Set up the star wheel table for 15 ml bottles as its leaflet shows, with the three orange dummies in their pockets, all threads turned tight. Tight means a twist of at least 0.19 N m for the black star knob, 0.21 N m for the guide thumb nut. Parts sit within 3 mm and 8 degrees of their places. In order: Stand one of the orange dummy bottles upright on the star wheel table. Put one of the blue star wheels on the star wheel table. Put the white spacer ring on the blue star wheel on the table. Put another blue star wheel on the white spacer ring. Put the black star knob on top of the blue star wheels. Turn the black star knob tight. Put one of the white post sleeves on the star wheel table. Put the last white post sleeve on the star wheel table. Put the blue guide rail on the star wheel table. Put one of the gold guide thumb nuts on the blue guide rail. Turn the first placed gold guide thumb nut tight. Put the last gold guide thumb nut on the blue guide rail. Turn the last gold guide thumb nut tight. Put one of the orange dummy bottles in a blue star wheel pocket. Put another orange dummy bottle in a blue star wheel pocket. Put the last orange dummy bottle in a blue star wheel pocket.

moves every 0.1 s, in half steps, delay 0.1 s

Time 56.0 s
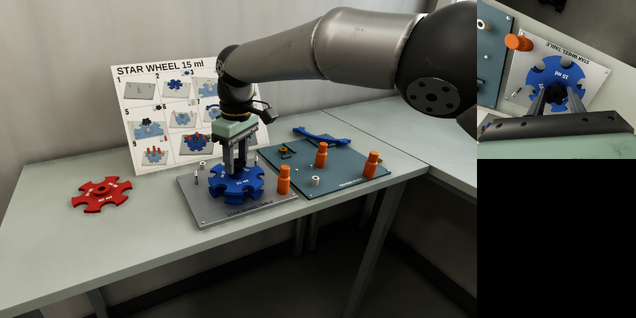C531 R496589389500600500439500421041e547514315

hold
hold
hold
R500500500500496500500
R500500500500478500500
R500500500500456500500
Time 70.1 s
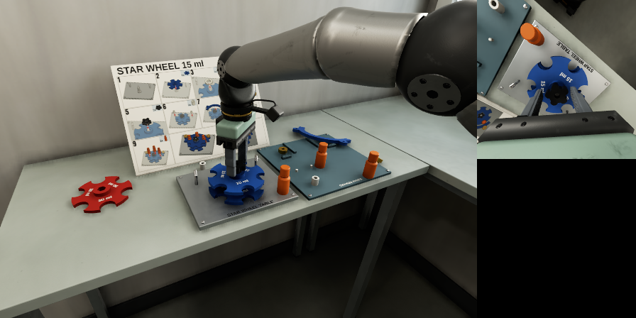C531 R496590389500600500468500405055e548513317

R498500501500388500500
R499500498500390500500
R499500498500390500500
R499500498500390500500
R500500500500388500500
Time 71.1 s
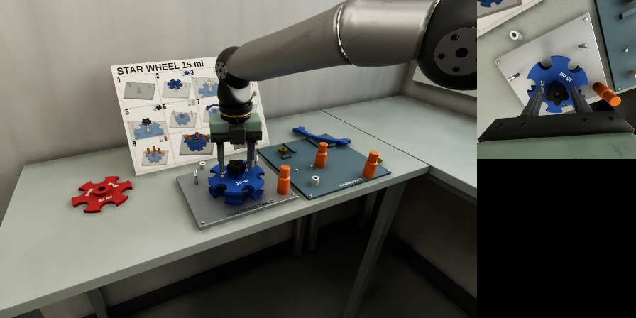C531 R496590389500600500598500521055e556509324

R502500499500390500500
R501500497499388498500
R502500499499388498500
R502502499500390500500
R502500499500390500500
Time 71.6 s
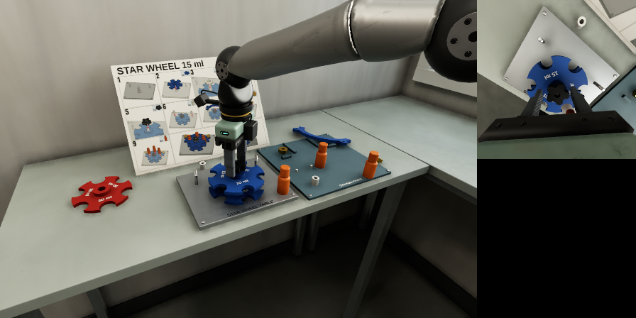C531 R496590388500600500530500595055e560509329

R501500502500390500500
R501500502500390500500
R503500501500390500500
R502500499500392500500
R500502500500414500500
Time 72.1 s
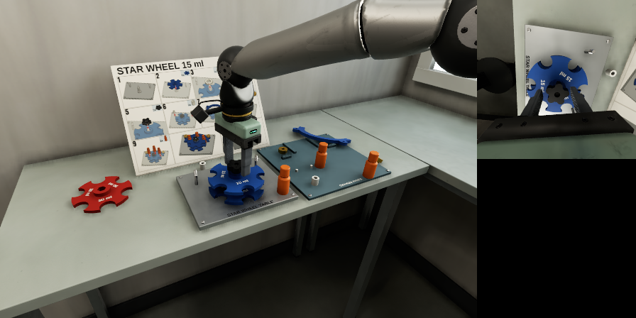C531 R497589389500600500432500574055e565509333

R500500500500442500460
R500500500500470500460
R501500502500490500460
R502500499499500498490
R502500499499504498490
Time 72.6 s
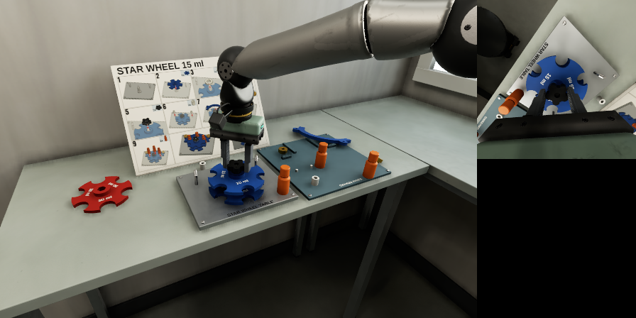C531 R496590389500600500406500533042e567509335

R502500499500522500490
R502500499500546500500
R502500499499578498500
R502500499500604500500
R499500498500614500500
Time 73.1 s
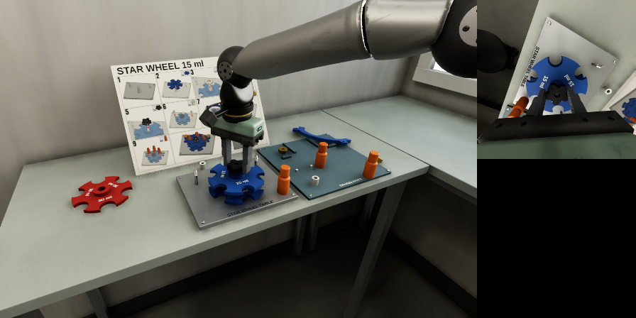C531 R496590389500600500422500563042e565509334

R499500498500616500500
R500500500500616500500
R500500500500614500500
R500500500500614500500
R500500500500616500500
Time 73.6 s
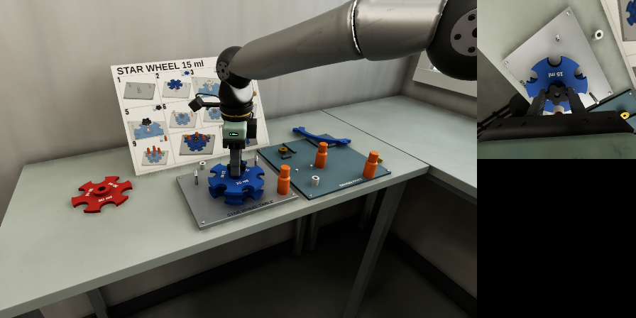C531 R496590389500600500508500600042e561509329

R500500500500616500500
R500500500500614500500
R500500500500614500500
R500500500500614500500
R500500500500616500500
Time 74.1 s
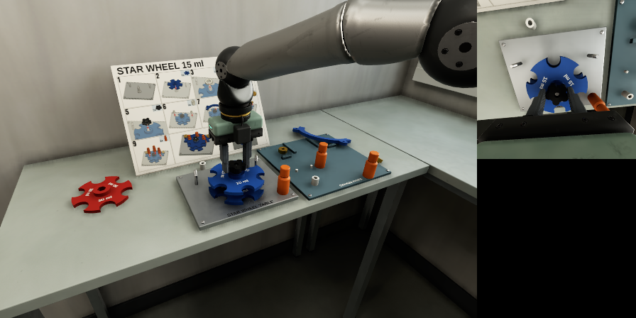C531 R496590389500600500592500539042e556509325

R500500500500616500500e480506479
R500500500500614500500
R500500500500614500500
R503500501500614500500
R502500499500610500500
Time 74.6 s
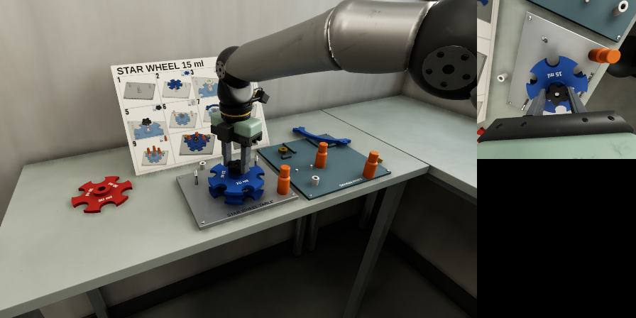C531 R496590389500600500570500428042e551511320

R502500499500588500500
R500500500500562500500
R500500500500542500500
R500500500500528500500
R500500500500516500500
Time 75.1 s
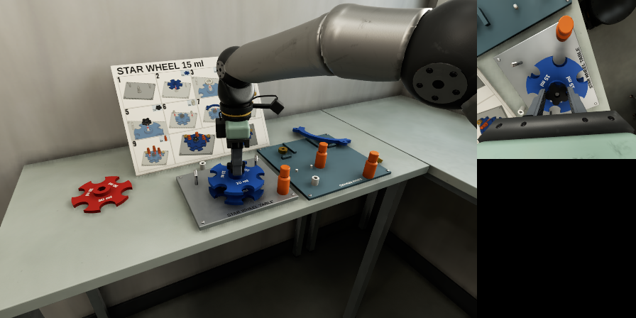C531 R496590389500600500505500400042e549513318

hold
hold
R502500499500504500513
hold
hold
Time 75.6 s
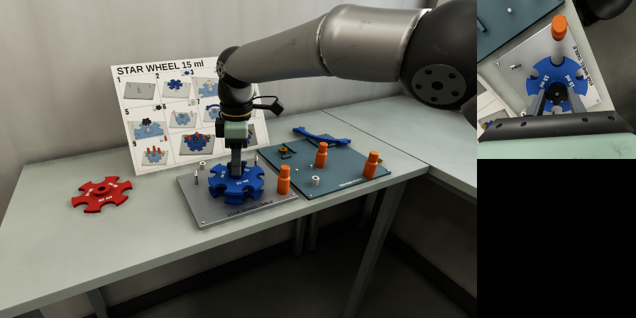C531 R496590389500600500500500400046e549513318

hold
hold
hold
R500486500
R504470503500498500481
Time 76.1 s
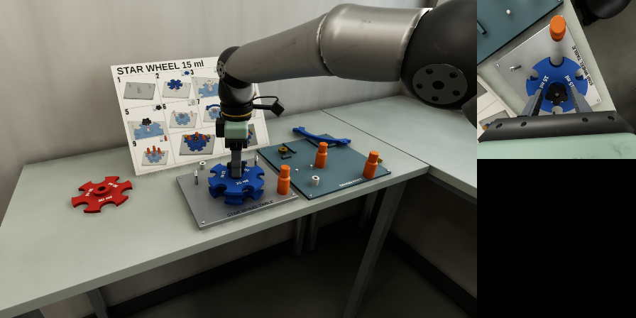C531 R496590389500600500498500400055e549512318

R527458504500490500500
R554456507500478500500
R580470509500468500500
R594494510500462500500
R601502511500458500500
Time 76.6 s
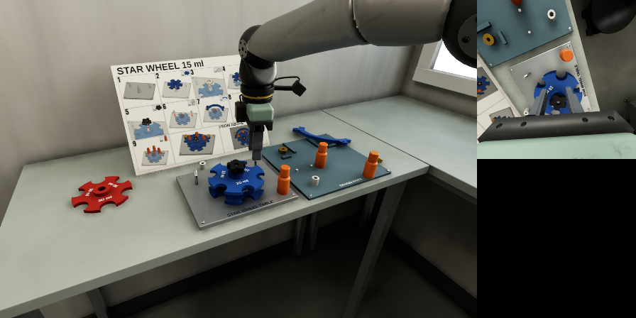C531 R510581391500600500517500401036e555503316

R602502513500458500500
R602502513499458498500
R600504512499458498500
R587518510500462500500
R573534508500470500500
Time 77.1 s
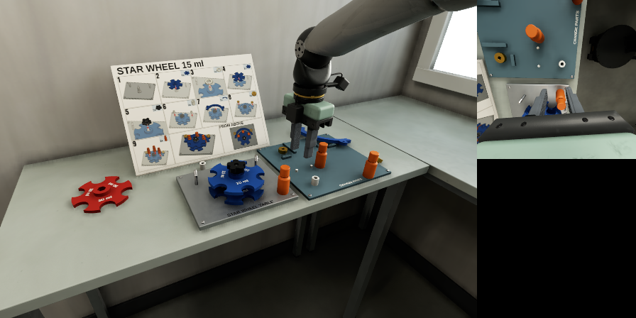C531 R537582394500600500554500416036e569490317

R549546506500480500500
R527552504500490500500
R510548501
R503538501501498497500
R500520500
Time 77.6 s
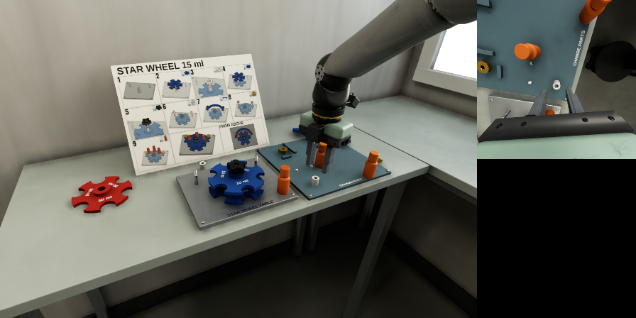C531 R547594395500600500565500424036e573490321

R500506500500500500500
hold
hold
hold
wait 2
R500512500
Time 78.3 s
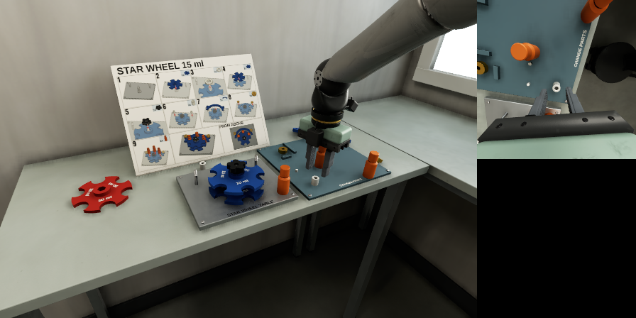C531 R547596395500600500565500424036e572491321

R499526498
R499534498
R500532500
R500522500
R500512500
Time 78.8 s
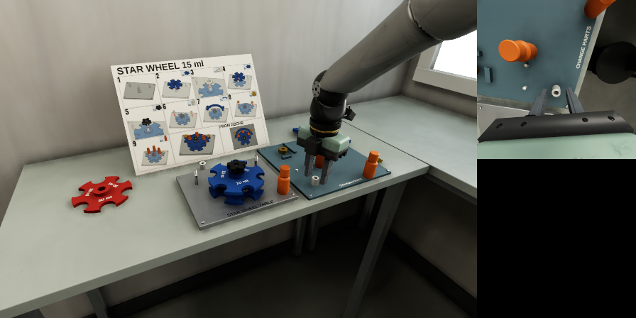C531 R547602395500600500565500424036e570494323

R500506500
hold
hold
R500498500500500500464
hold
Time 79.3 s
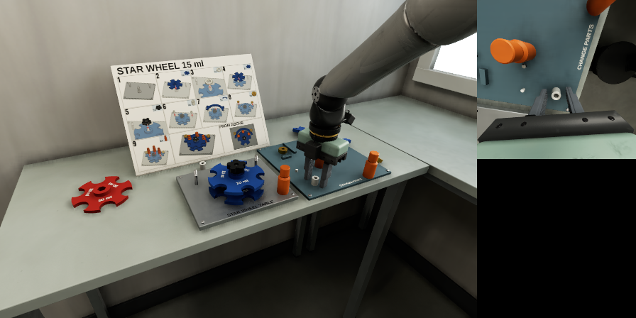C531 R547604395500600500565500424036e570495324

hold
hold
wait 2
R498484501
R490468503500496500500
R466460514500486500500
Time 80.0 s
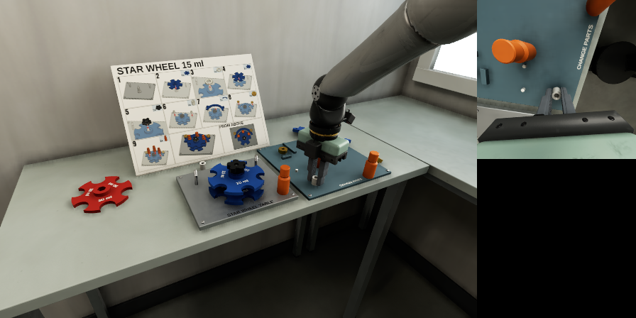C531 R547604395500600500565500424017e570494324

R439460526500476500500
R420464537500468500500
R410468540500464500500
R408472541500462500500
R410474540500464500500
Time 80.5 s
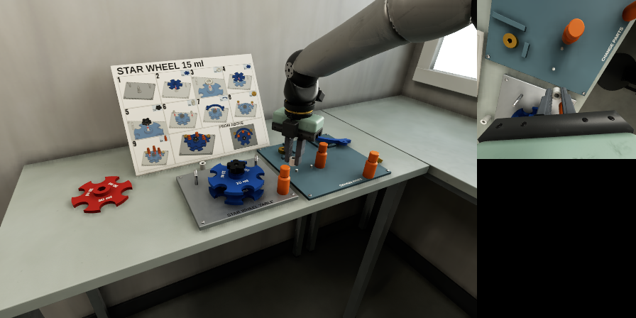C531 R530592403500600500581499441017e566500327

R418480538501468502500
R431488533501472502500
R458502518501482502500
R481518508
R495514503
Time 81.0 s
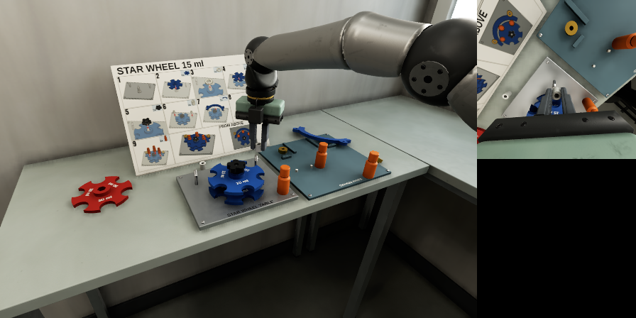C531 R510589411501600500594499466017e560519337

R499506503500500500500
hold
hold
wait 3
R499506498
R499512498
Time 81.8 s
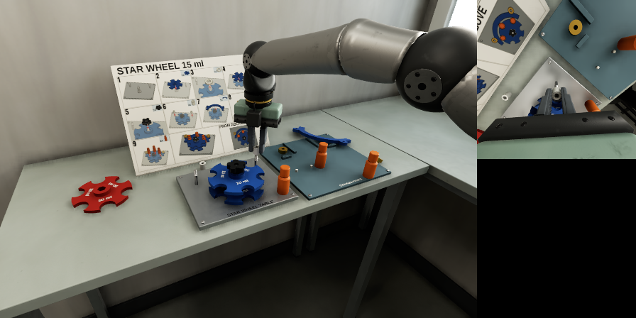C531 R510590411500600500594500466017e560521337

R500516500
R500520500
R500528500
R498534501
R500536500
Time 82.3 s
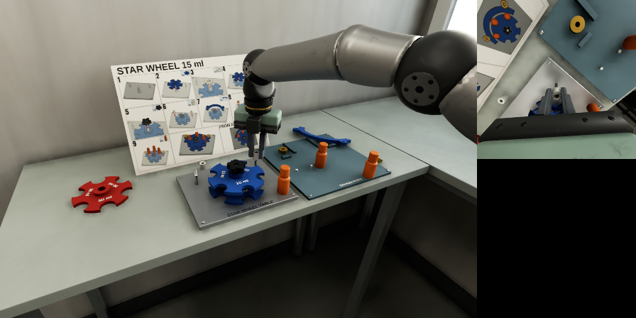C531 R510595411500600500594500466017e559522337

R500534500
R500524500
R500514500
R500506500
hold
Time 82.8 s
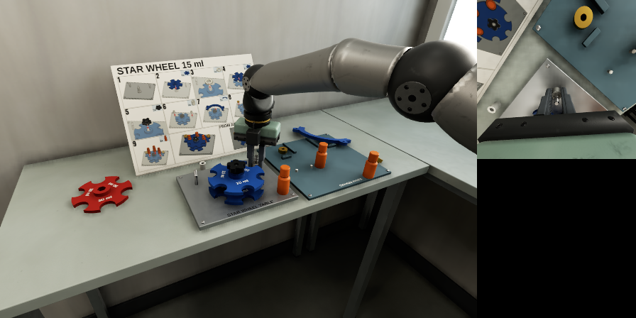C531 R510603411500600500594500466017e559524338

hold
R500500500500500500512
hold
hold
hold
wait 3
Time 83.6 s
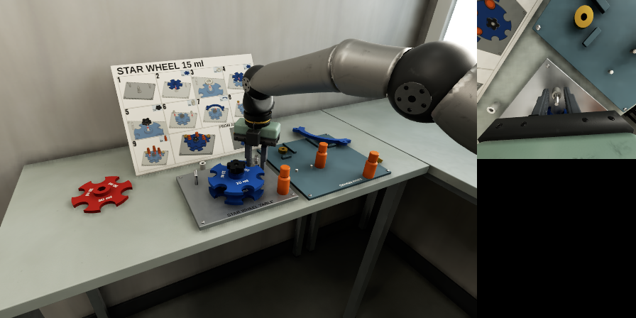C531 R509603411500600500594500466029e559525338

hold
R500488500
R500470500
R498444501
R492428502502494499507
R463446507512476498500
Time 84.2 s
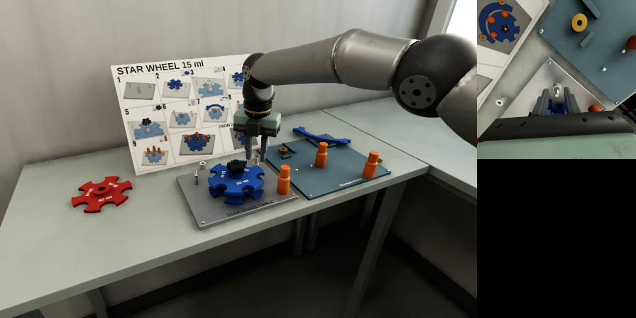C531 R509594412500600500594500467029e559523338

R431478510524458494500
R411500512529448495500
R408508516531444499500
R408510516530444502500
R407512514530446504500
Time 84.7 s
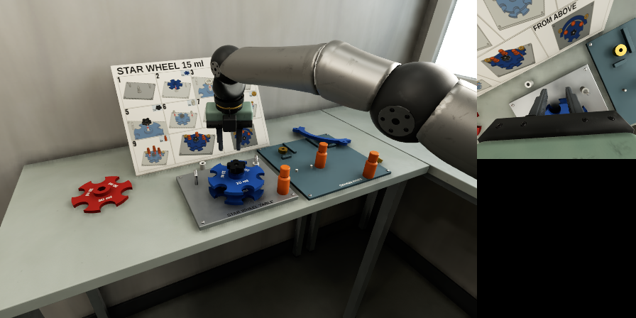C531 R489590415498597524600500510036e552530335

R419514514527452508500
R433520511523460508500
R460526506515476506500
R488528502
R498516501
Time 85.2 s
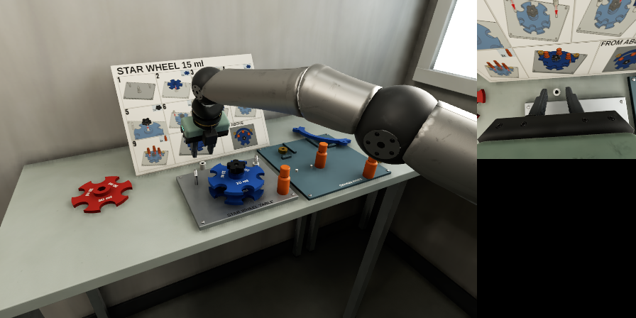C531 R472596417482591538590500543036e548536332

hold
hold
hold
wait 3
R501514502
R501528502
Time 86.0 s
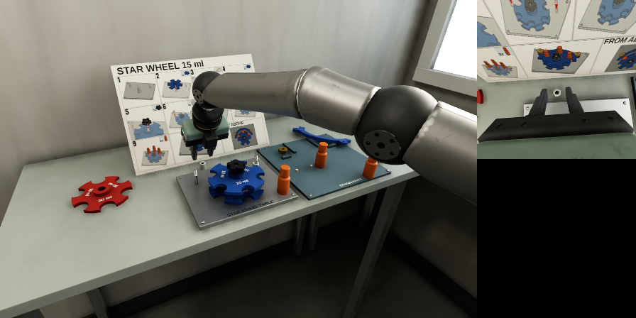C531 R472597417482590538590500543036e547536332

R501534502
R500530500
R500522500
R500514500
hold
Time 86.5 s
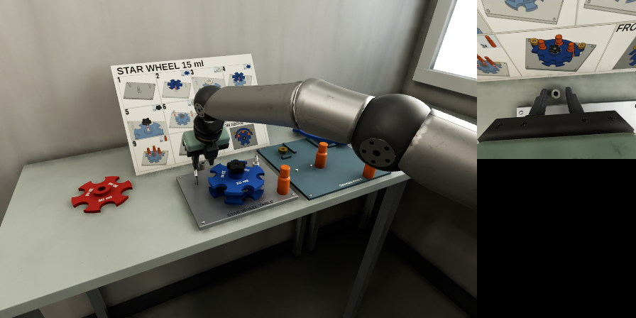C531 R472605417482591538590500543036e547539332

hold
R500500500500500500464
hold
hold
hold
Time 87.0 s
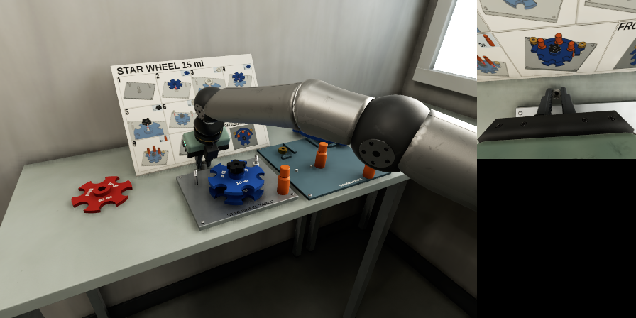C531 R472605417482591538590500543017e547540332

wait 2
R499486498
R499470494500502500500
R497454474500510500500
R497446452500520500500
R497444431500530500500
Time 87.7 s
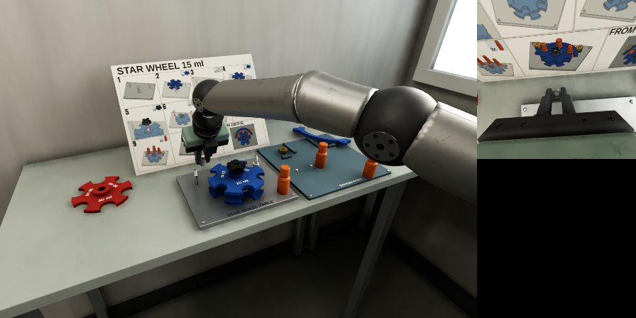C531 R472600415483590539592500540017e546535330

R496452422499536498500
R497462427499532498500
R497474440500526500500
R499496464500518500500
R498514483
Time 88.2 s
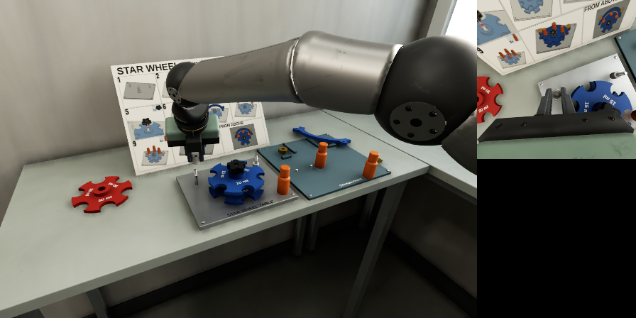C531 R471588398493590542599500515017e542520313

R499516498
R500504500
hold
hold
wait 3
R500506500
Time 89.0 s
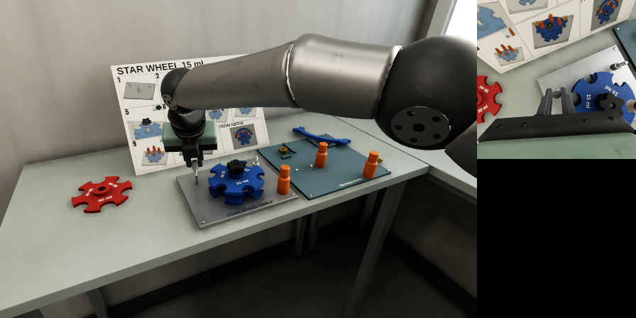C531 R471590394496590542600500510017e541520312

R500512500
R498518501
R500520500
R500528500
R500534500
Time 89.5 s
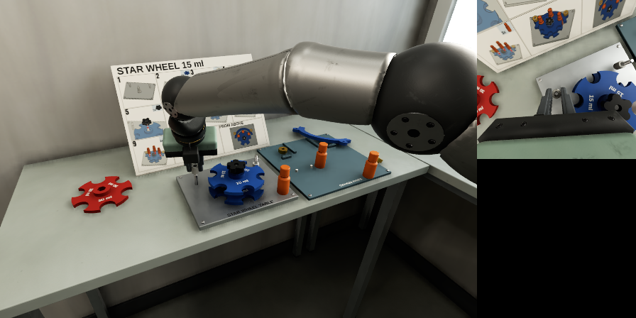C531 R471594394496590542600500510017e540521312

R500536500
R500532500
R500524500
R500516500
hold
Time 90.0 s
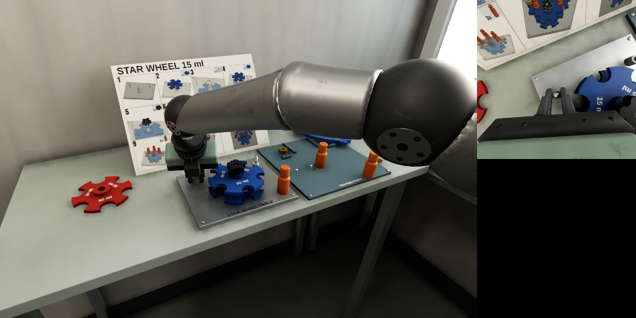C531 R471602395496590542600500510017e539525312

R500502500
hold
hold
R500502500500500500512
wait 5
R500484500
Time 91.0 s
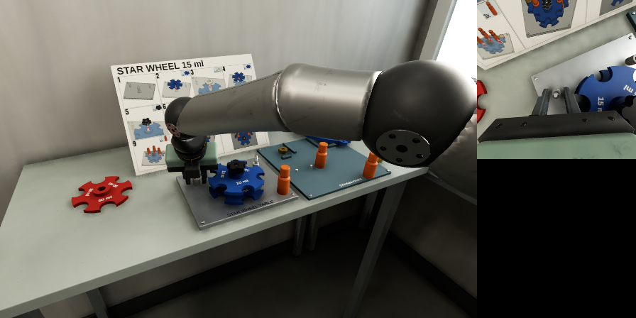C531 R471603394496590542600500510029e539525312

R501466502
R506440503
R515426510500496500510e516462496
R540446528499490503500
R569480547497484504500
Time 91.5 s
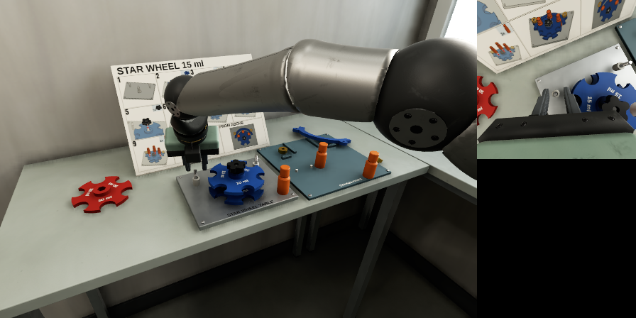C531 R472591396495590543599500511036e541519312

R582498555496482505500
R582500555497480504500
R582502555497480504500
R582504555497480504500
R582504555496480505500
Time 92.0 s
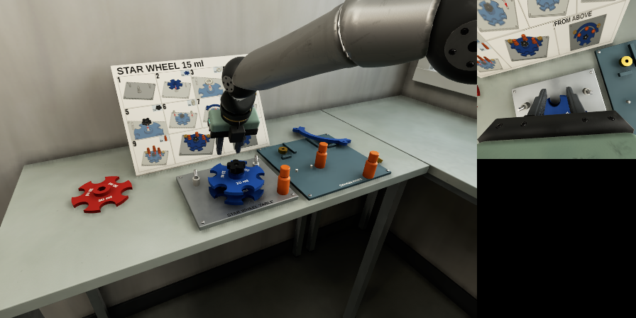C531 R493588410485591539596504528039e556506320

R582502555496482505500
R582502555497482504500
R581502556497480504500
R582502555496480505500
R582504555496480505500
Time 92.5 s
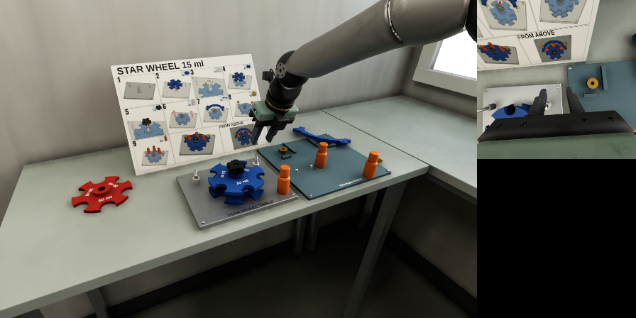C531 R515589425475591532589509545039e574502335

R582502555497480504500
R582502555497482504500
R582502555495482503500
R582504555495480503500
R582504555496480505500
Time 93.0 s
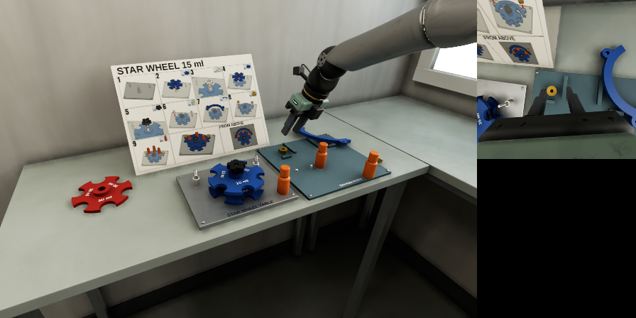C531 R538590441466591523579514560039e592507348

R582504555496482505500
R576508552496484502500
R565514544496484502500
R539522526498490501500
R515530510
